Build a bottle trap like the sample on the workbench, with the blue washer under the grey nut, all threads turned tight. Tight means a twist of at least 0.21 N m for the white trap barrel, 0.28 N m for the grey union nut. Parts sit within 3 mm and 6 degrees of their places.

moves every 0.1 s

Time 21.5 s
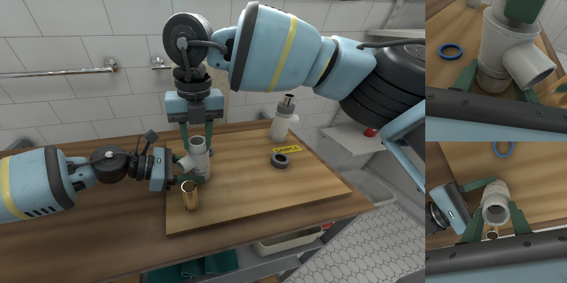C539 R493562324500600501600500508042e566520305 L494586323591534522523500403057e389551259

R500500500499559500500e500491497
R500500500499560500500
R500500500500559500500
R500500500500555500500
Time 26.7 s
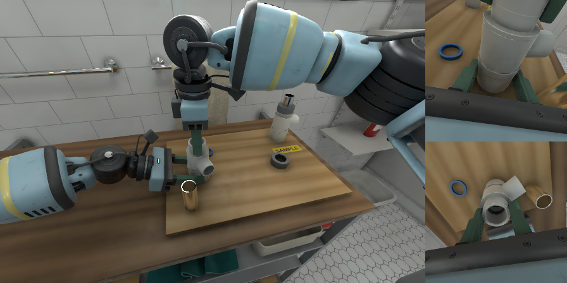C539 R493563324500600500503500400041e567518305 L494586323591534522523500403057e389552259

R500500500500550500500
R500500500500553500500
R500500500500552500500e499489496
R500500500499552500500
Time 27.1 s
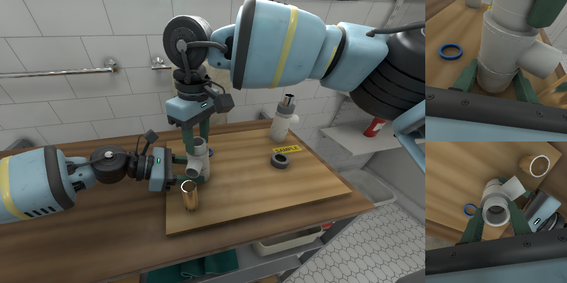C539 R493563324500600501433500426041e567515304 L494586323591534522523500403057e389551259

R500500500499553500500
R500500501500553500500
R500500501500543500500
R500500501500530500500
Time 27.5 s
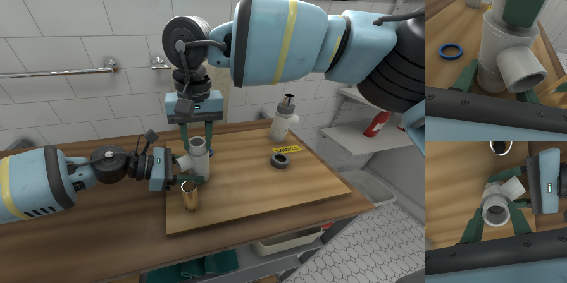C539 R493563324500600500401500490041e566512302 L494586323591535522523500403057e389551259

R500500500500522500500e500494497
R501500500500520500500
R501500500500520500500
R500500501500520500500
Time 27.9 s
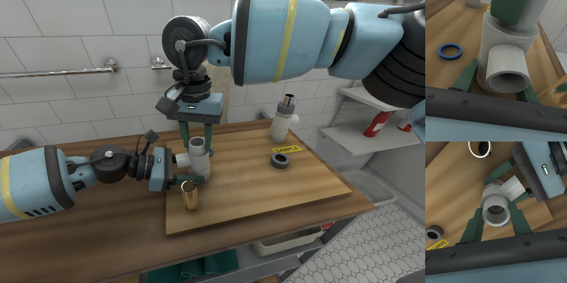C539 R493563324500600501402500521041e566510301 L494586323591535522523501403057e389551259

R500500501500520500500
R500500500500520500500
R500500500500520500500
R500500500500521500500
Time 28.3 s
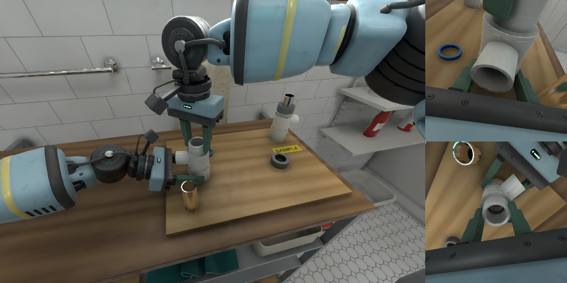C539 R493563324500600500411500545041e566508300 L494586323591535521522500403057e389552259

R500500501500521501500
R500500501500521501500e500493496
R500500500500516500500
hold
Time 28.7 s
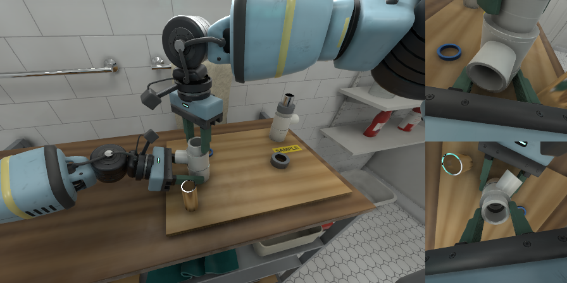C539 R493563324500600500428500569043e565506299 L494586323592534520522501402057e389552259

hold
hold
R500500500500502501516 L500500501500498500516
hold
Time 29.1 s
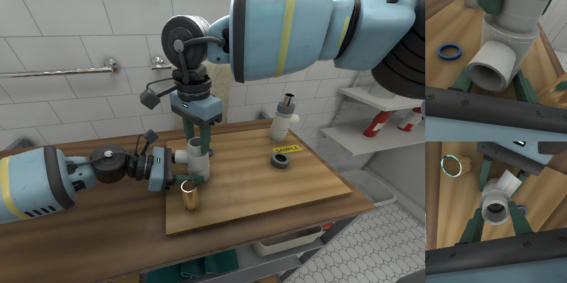C539 R493563324500600501428500570042e566506299 L494586323592534521522501402058e389552259

hold
hold
R500498500 L498499499
R500493500 L493497498
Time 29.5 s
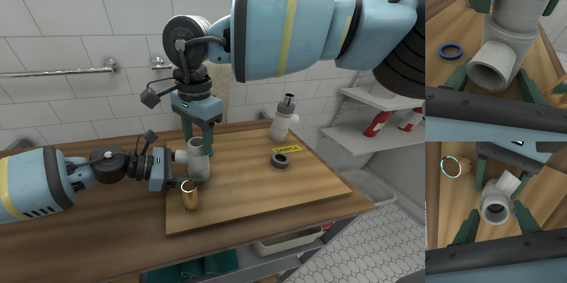C539 R493563324500600501430499571058e566505299 L494586323591534522523501403073e388551258

R499486499 L485494496
R499479495e500500500 L473488494500501501500e485488485
R498476489500500500506e501499500 L463481491499501502500
R497483480 L456473489499501504500
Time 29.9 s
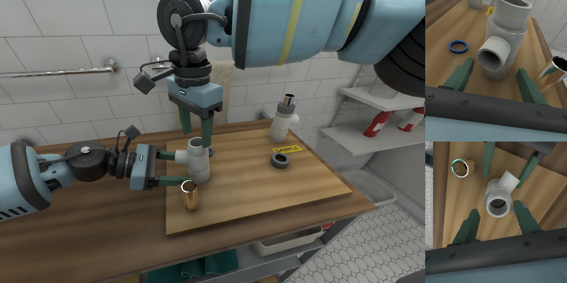C539 R493555321499600501430499571058e566505299 L483581320591536522523501403073e382547252

R495494470e502500500 L452467488499502506500
R493511464499500500500e502507504 L451463488499502508500
R494525464e501508504 L451464489498502509500
R495529470 L449468489498501510500
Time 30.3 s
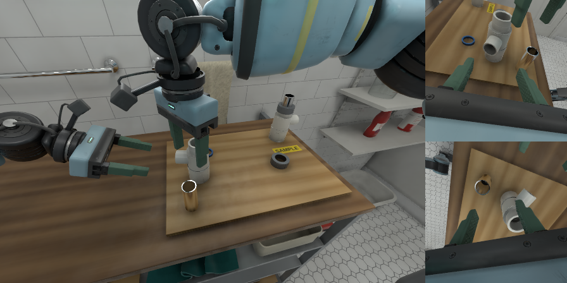C539 R490558307500600500430500571064e567506299 L462566315587546519521502402073e373535239

R496526479 L449475488497500509500
R498518488 L455482490497500507500
R499512495 L465491493497500506500
L479497496e497495491
